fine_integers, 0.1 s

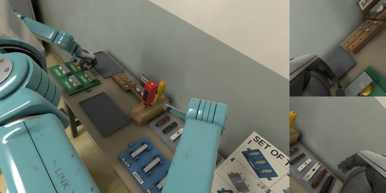R 405 -440 264, 0 0 -100, 100 0 0, 96, tips 15 -12 123, 21 106 124, 4 106 125. L 423 225 55, 1 0 -100, -100 0 -1, 1, tips 18 -33 106, 19 -55 108, 7 -44 71. Base. Camera 42 -502 706, 56 44 -71, 73 -66 17
40515,-44045,26371,22186,22208,22,9600,1504,-1202,12308,2121,10563,12425,405,10632,12533,42322,22487,5520,-22215,22192,-128,119,1812,-3336,10629,1867,-5543,10761,680,-4366,7055,0,0,0

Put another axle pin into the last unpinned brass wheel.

40532,-44055,26356,22186,22205,6,9600,1500,-1198,12309,2123,10560,12426,403,10630,12534,41641,23118,5420,-22237,22201,-67,34,1712,-3336,10529,1862,-5498,10733,673,-4364,7041,6,1,-1
